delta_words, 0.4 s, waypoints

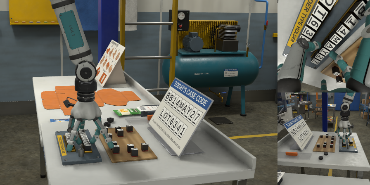R -171 531 1380, 0 100 0, 100 0 -5, 93, tips 0 -24 146, 111 -36 130, 13 18 147, -69 95 129, -111 -36 130. Base. Camera 563, 1 25 97, 100 -2 0

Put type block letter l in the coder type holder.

R right 44 up 26 near 14 close 1t500500500i501499499m500500500r500500500l499499499
